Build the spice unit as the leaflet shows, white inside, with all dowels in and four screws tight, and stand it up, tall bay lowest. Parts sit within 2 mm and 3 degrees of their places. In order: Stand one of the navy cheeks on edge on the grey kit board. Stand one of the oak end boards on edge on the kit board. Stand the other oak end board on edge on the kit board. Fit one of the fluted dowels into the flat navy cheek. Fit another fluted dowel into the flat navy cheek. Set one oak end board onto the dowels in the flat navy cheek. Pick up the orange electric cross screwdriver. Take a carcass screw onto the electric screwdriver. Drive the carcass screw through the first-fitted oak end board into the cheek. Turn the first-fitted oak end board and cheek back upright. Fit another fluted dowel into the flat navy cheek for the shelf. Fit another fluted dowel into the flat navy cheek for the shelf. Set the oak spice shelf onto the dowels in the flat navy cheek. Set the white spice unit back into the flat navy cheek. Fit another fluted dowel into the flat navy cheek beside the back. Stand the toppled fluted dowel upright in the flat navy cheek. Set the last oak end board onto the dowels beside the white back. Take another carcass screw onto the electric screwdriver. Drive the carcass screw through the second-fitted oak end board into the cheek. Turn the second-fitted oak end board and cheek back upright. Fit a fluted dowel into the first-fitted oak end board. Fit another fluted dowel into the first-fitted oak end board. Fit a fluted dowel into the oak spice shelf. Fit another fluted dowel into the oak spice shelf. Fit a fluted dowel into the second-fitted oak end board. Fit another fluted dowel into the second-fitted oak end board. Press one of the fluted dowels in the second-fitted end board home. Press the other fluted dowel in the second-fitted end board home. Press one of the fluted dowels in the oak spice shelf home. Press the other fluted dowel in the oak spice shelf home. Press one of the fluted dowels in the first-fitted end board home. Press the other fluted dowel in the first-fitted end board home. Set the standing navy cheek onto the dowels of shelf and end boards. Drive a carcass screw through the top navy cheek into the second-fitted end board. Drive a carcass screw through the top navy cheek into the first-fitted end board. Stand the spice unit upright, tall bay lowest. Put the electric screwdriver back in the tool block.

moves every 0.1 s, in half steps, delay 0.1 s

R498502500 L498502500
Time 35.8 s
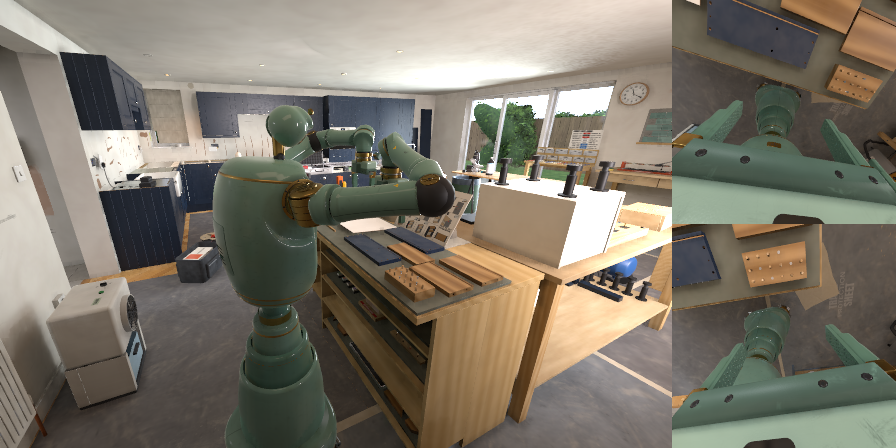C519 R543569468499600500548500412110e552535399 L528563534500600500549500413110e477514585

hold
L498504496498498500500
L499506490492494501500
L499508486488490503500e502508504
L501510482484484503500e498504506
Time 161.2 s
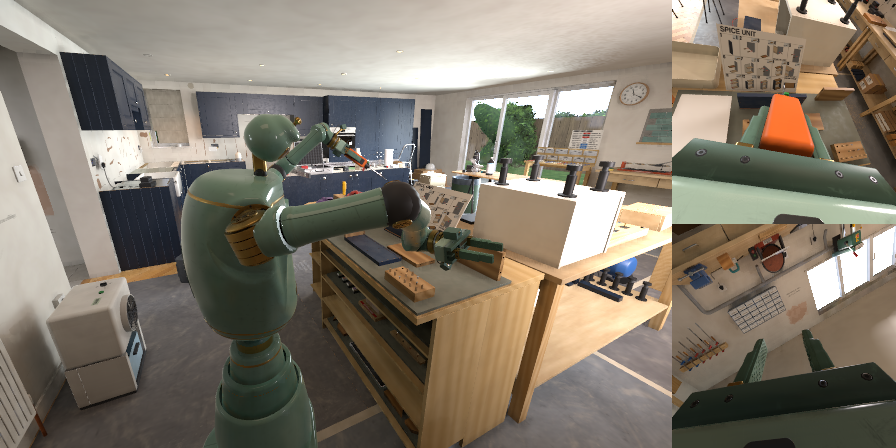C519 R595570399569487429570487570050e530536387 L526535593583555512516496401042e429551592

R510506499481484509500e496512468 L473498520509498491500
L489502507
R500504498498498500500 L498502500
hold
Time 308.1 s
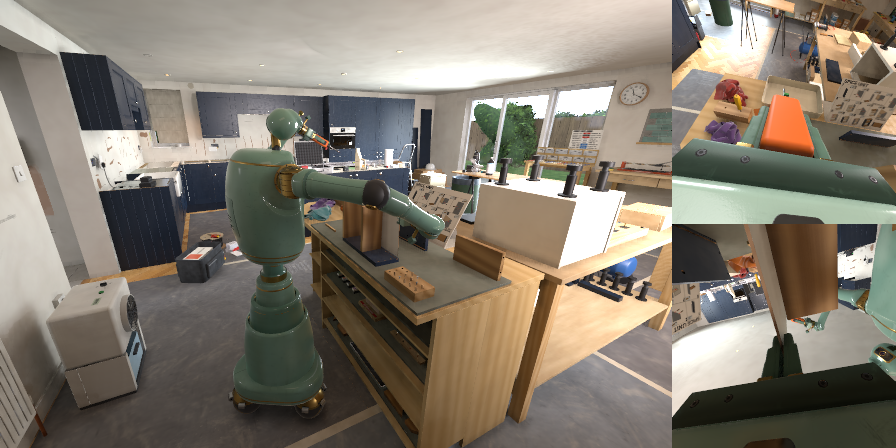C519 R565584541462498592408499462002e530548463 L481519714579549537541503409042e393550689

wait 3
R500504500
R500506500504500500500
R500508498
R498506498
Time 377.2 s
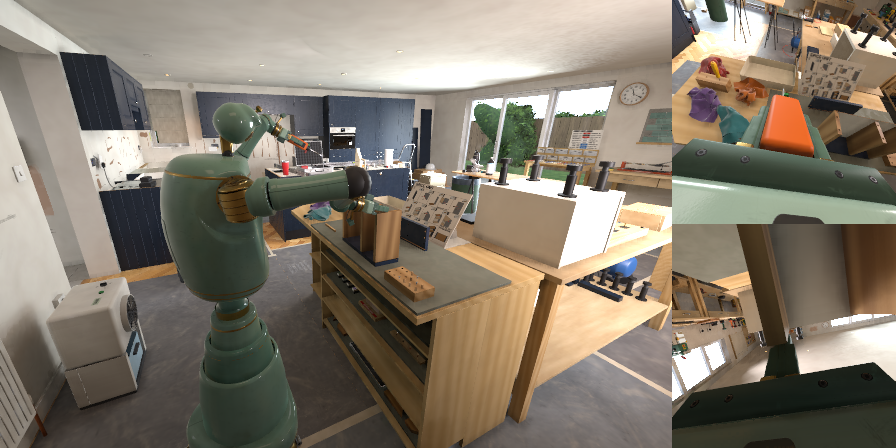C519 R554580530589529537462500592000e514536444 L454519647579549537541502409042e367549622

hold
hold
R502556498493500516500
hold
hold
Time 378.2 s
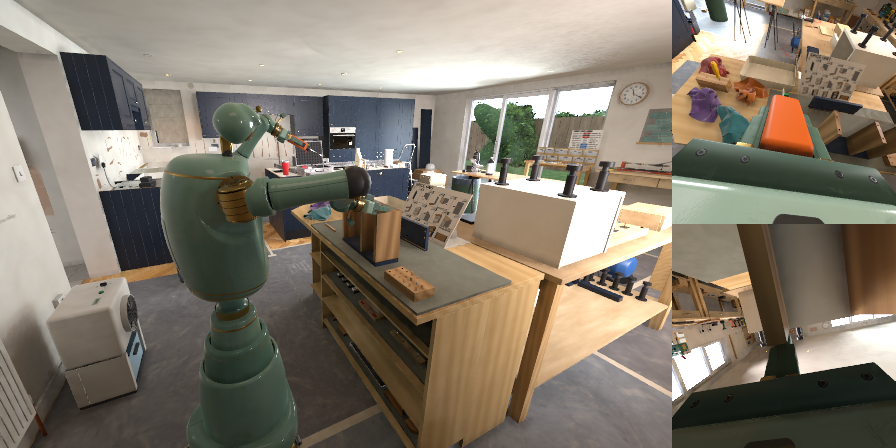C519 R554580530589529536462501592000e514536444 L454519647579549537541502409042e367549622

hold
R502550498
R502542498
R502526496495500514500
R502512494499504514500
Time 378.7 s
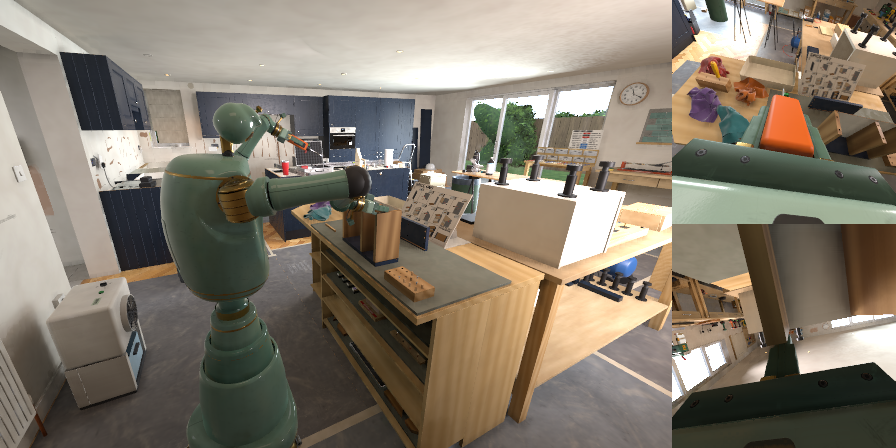C519 R554580530588530536462501592000e514536444 L454519647579549537541502409042e367549622

R501500488509514517500
R498490478523528522500
R494490466538544527500e500500502
R489498455550558532500e499504508
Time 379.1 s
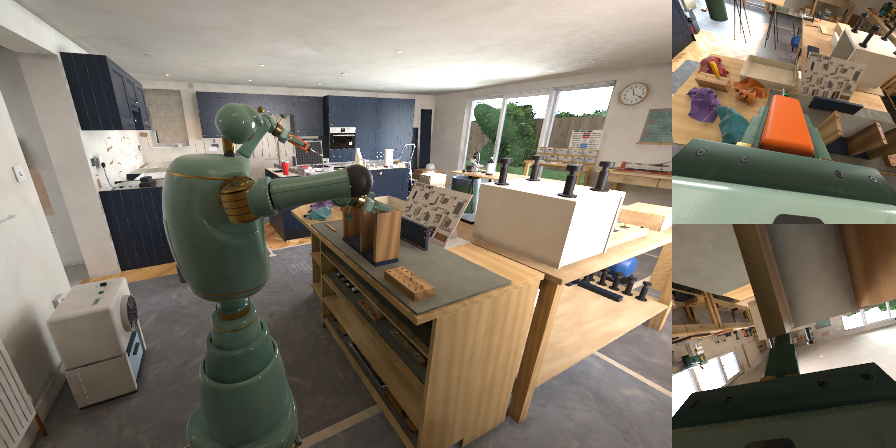C519 R554579528588536532469493595000e514535443 L455519648579549537541502409042e367549622

R487504453556566536500e500506506
R487508453559568538500e500502502
R485510451560568536500
R483510451560570536500
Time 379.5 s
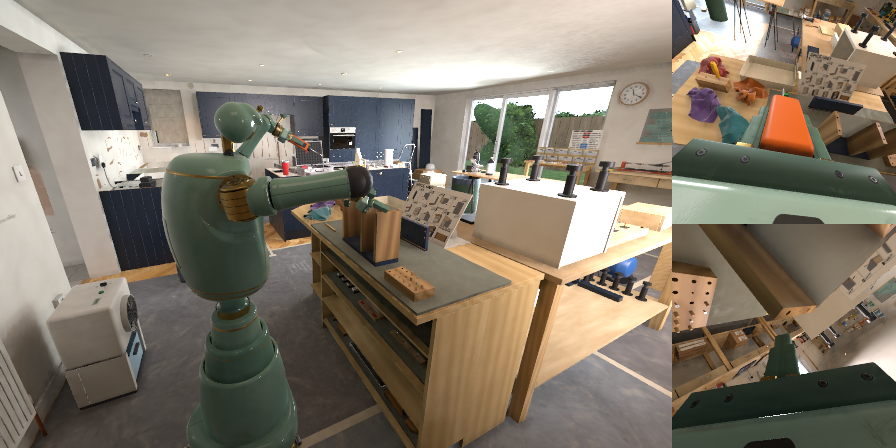C519 R552578518584553507523451584000e514535443 L455519648579549537541502409042e367549622

R483508455557570538500
R483506455558570536500
R483506455554574532500
R481506455548578531500
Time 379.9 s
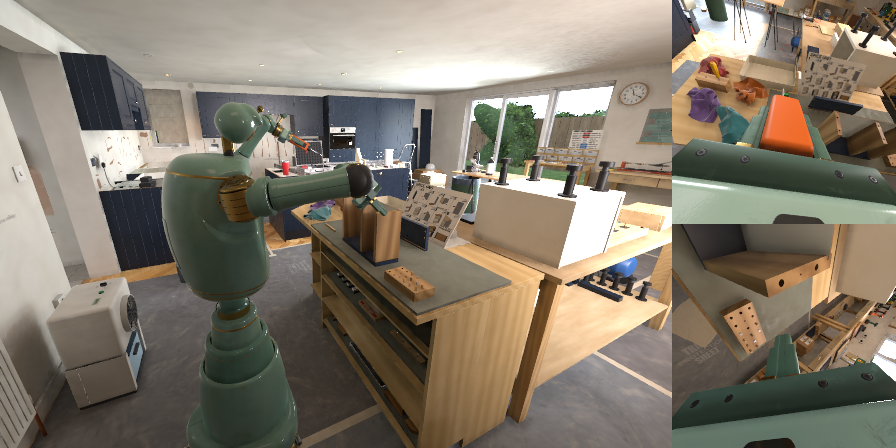C519 R548579508567574496571437532000e514533438 L455519648579549537541502409042e367549622

R481506455540584529500
R481504453532588526500
R479504452530590524500
R479504454530592524500
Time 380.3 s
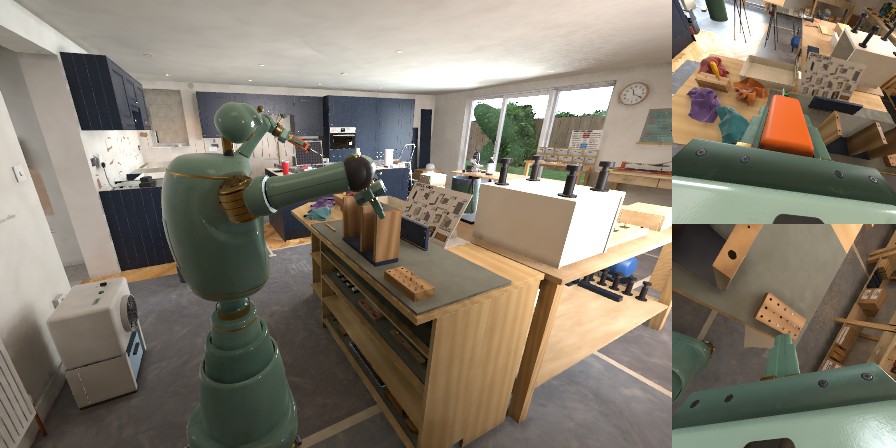C519 R544579498544589487582454465000e513527434 L455519647579549537541502409042e367549622

R479504454530592526500
R479502456528590526500
R481502463526584524500
R482502467527578522500
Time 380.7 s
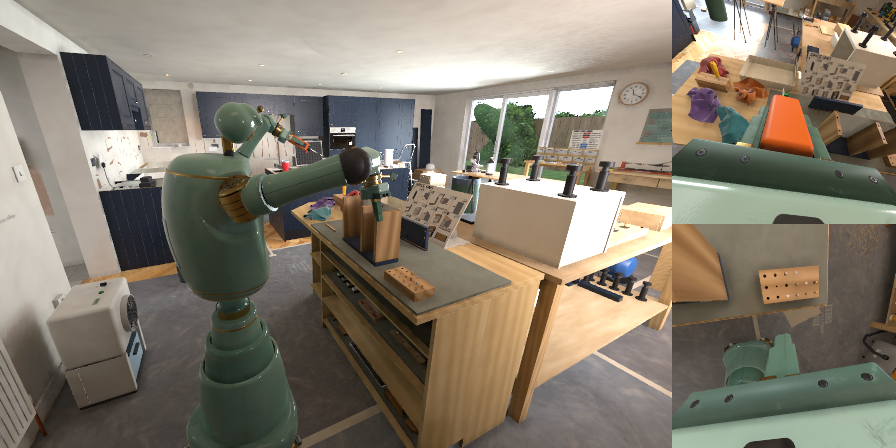C519 R539579489516598487544481412000e510522427 L455519647579549537541502409042e367549622

R488502475519560517500
R491502483513540513500
R497504492506518506500
R498504496502506502500
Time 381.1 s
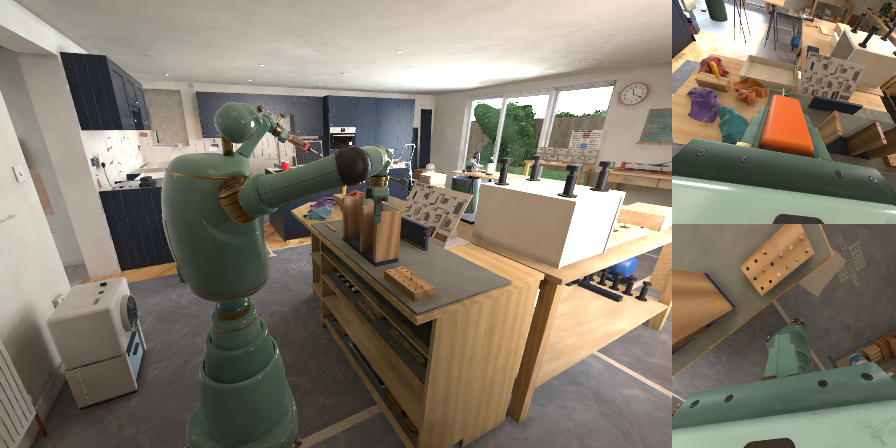C519 R536579484500600499501499400000e509521418 L455519647579549537541503409042e367549622

R498504498500500500500
hold
hold
B501494500
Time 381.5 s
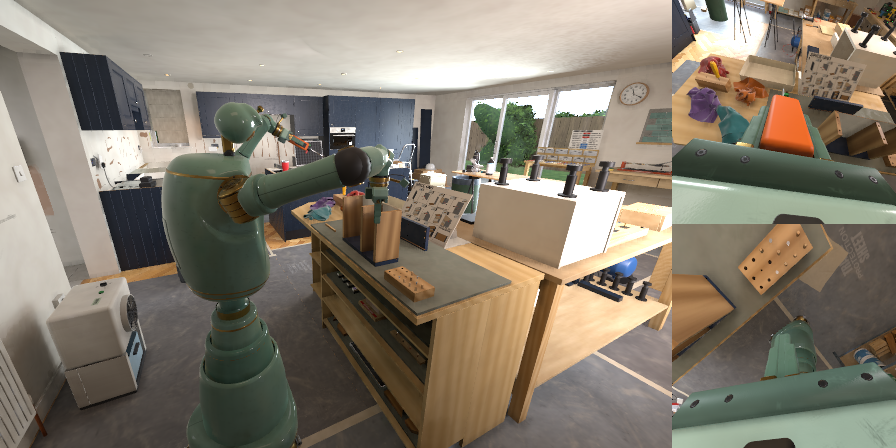C519 R536579484499600499499499400000e508521417 L455519647579549537541503409042e367549622

B504483499
B506472499
R507506490 L507498488 B508462499
B510453499
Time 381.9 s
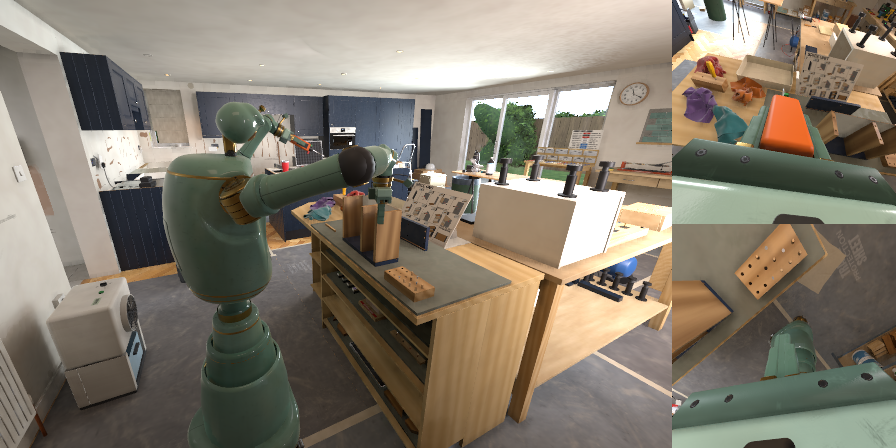C519 R540578478499600499499499400000e512521412 L459519643579549536541502409042e371549617

B512446498
B513442498
B514437498
B513436498
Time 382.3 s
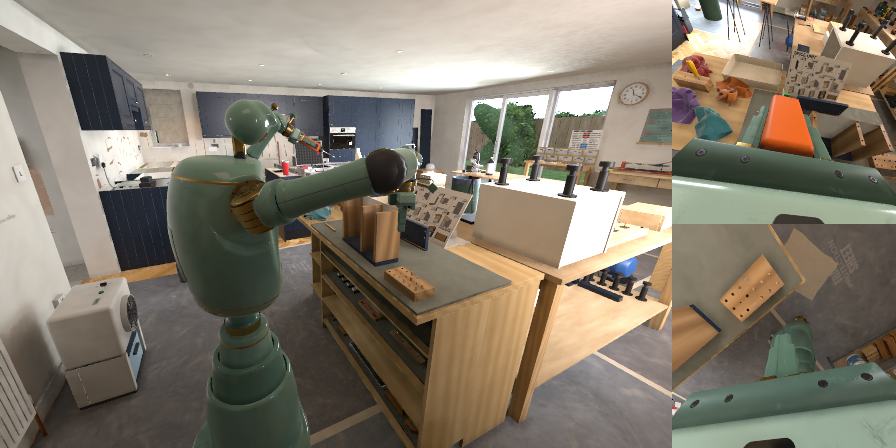C519 R554578459499600499498499400000e526521393 L474519623579549536540502408042e386549598

B513438498
B512443498
B511449498
B509457499
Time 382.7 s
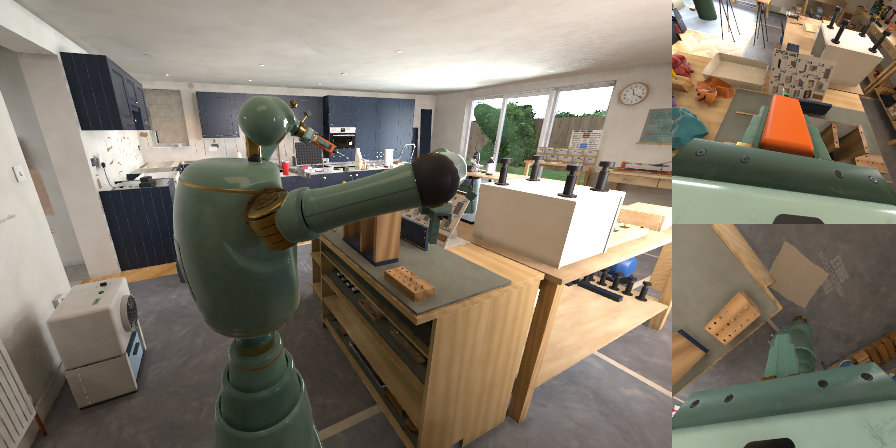C519 R571579435499600499498499400000e542521370 L492519600579549536540503408042e403549576

B508465499
B505477499
B502488499
hold
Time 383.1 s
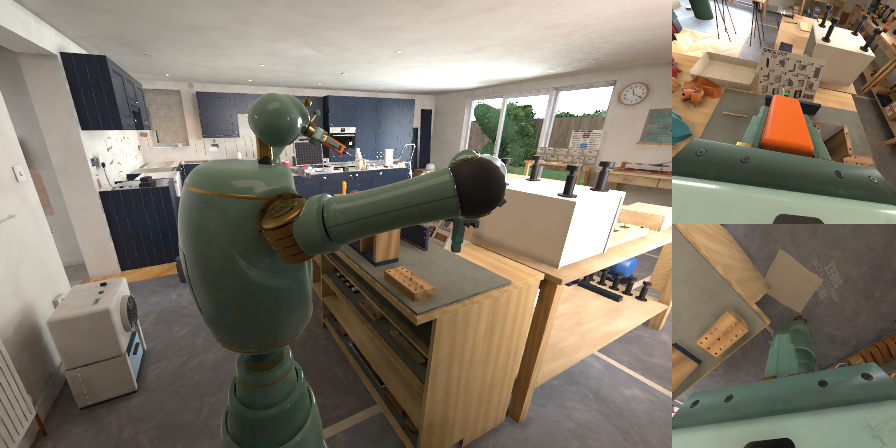C519 R580579422499600500497499400000e551521357 L502519587579549536539503408042e413549564

hold
hold
hold
hold
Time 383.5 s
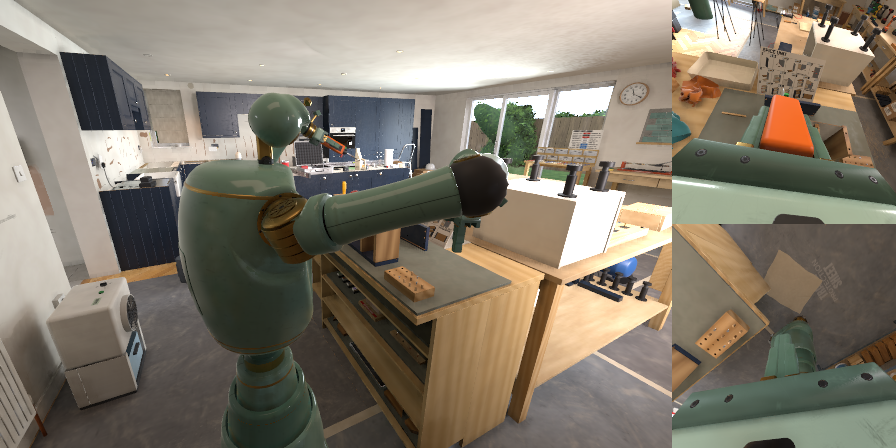C519 R580578422499600499497499400000e551521356 L502519587580549535539502408042e413549563

hold
hold
hold
hold
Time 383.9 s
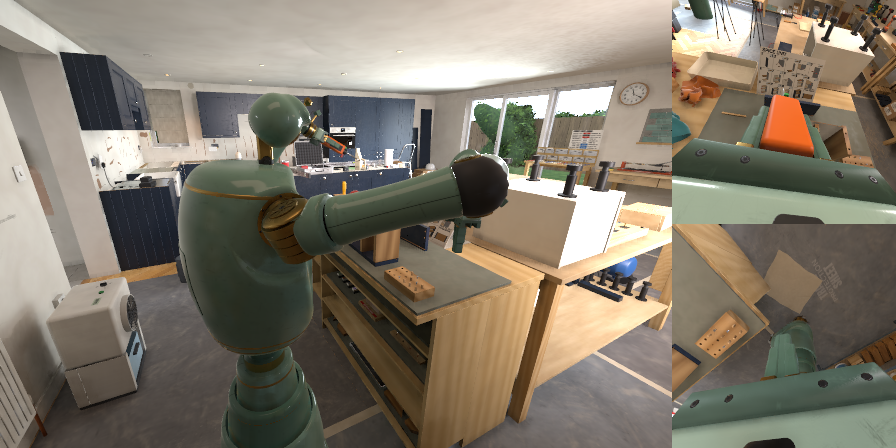C519 R580578421499600499497499400000e551521356 L502519587580549535539502408042e413549563

R500502498 L515516489490504501500
L536538478478508502500
L565560461464514505500
L588576440451520509500e584534508
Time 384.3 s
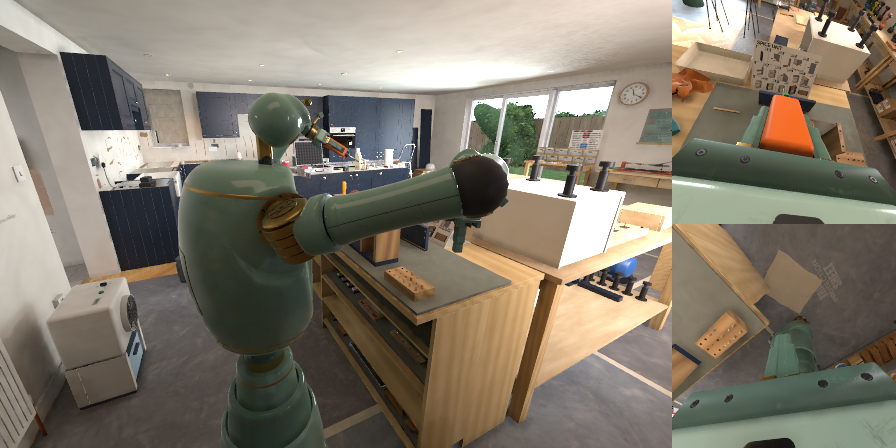C519 R580578421499600499497499400000e551521356 L506523585580553529537495407042e416550564

L602576419449522514500e602530505
L605570399451524519500e610522498
L598554385456526521500e613510490
L591542374462526525500e612498482
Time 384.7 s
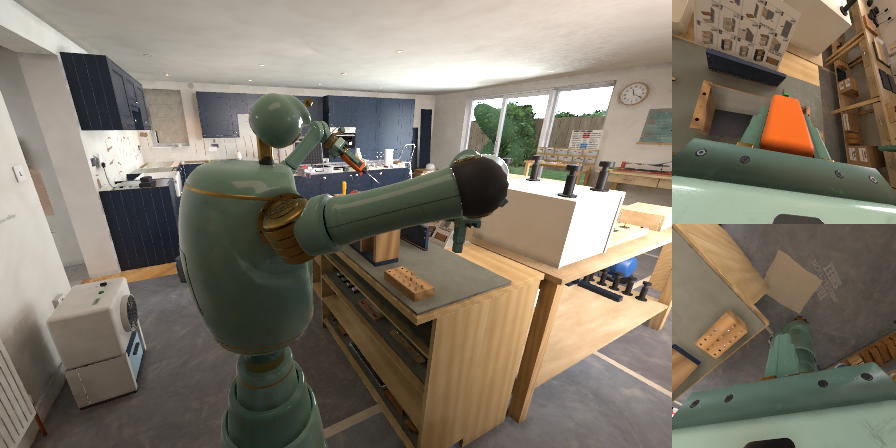C519 R580579421499600499497499400000e551521356 L527539568575566494524464410042e437556564

L582534365472526528500e612486474
L572526361480524531500e609478466
L563520354485522535500e609466456
L551514351493520538500e608456446
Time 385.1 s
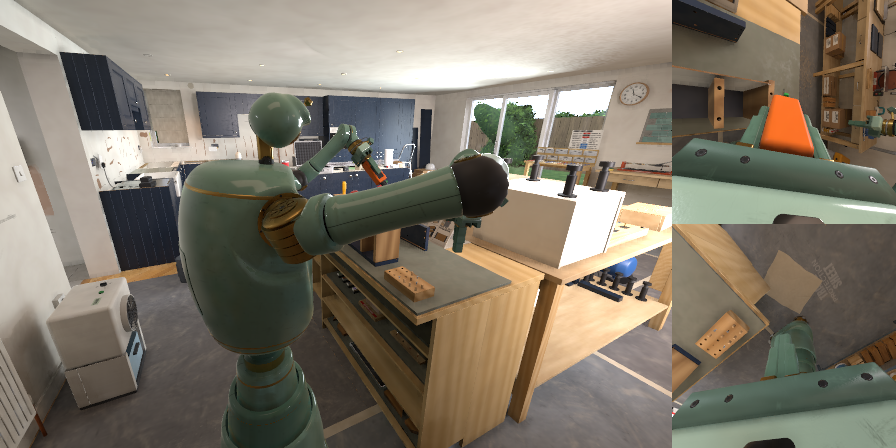C519 R580578421499600499497499400000e551521356 L546547539555576464518448416042e461553559

L539510352505516540500
L529508352517510543500
L518502359531500542500
L511500368543492541500
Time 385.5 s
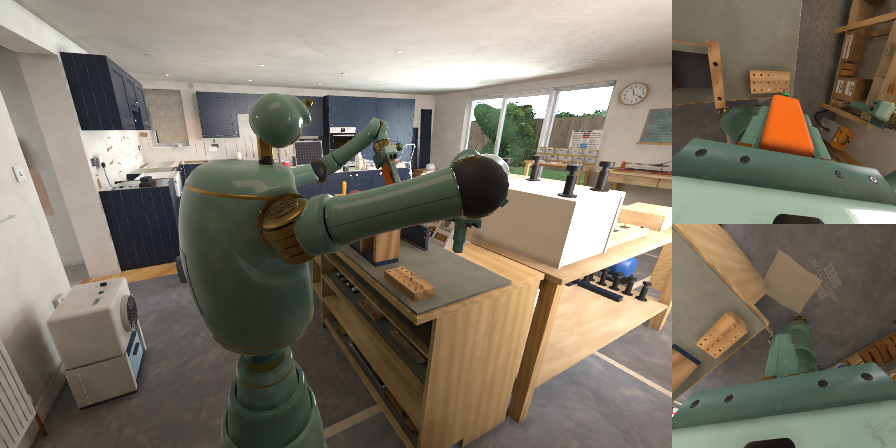C519 R581578421499600499497499400000e551521356 L555550511527588460522454414042e484540544

L505506396548486533500
L501518430543484521500
L498542466527488510500e521494453
L497560492e512532499
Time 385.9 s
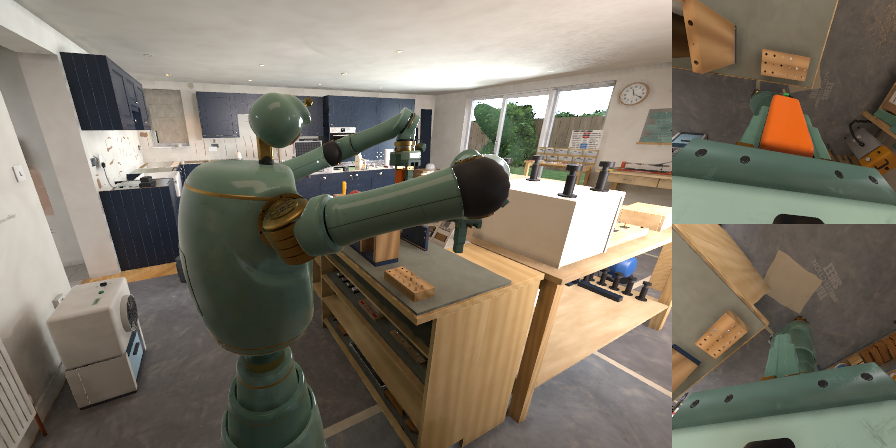C519 R581578421499600499497499400000e551521356 L557551484500600495538496408042e498521520

R498502504e500500500 L498570500e507550517
L498572502500500500500e507554517
L498572498e503548514
L498572498e503550512
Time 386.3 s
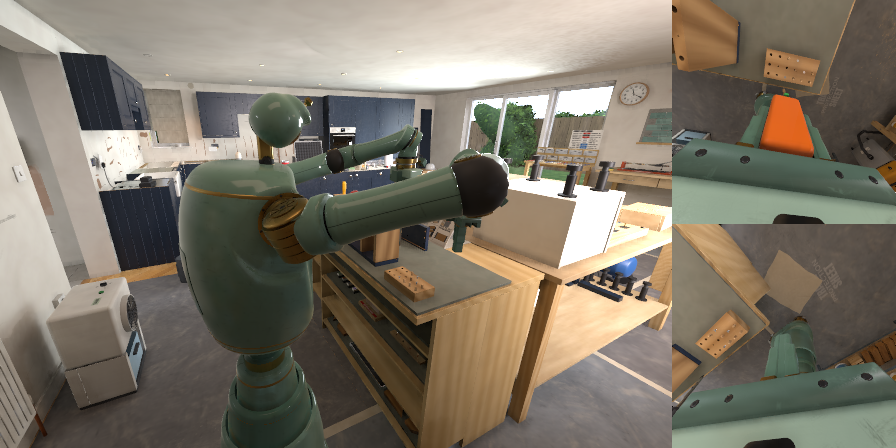C519 R580578422499600499497499400000e551521356 L557565483499600500540500409042e500530521

L498566500
L498564502
R498502500 L498548500
L498532498
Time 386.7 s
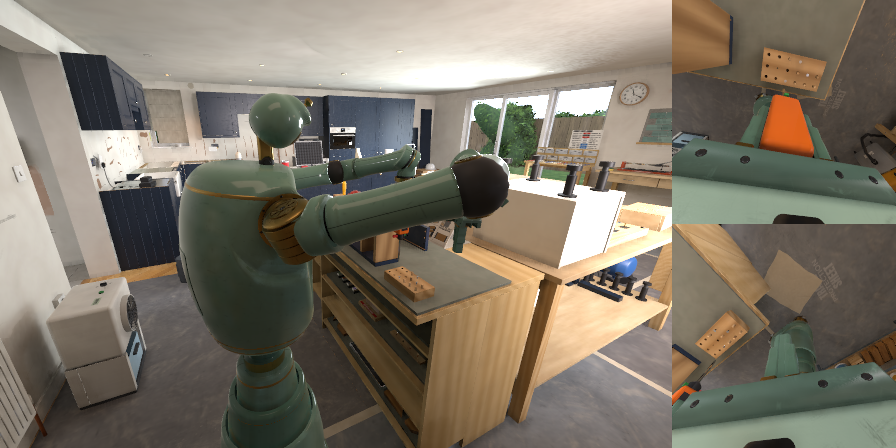C519 R580578421499600499497499400000e551521356 L557579483499600500540500409042e500541524

L498514500
L498504500
hold
hold
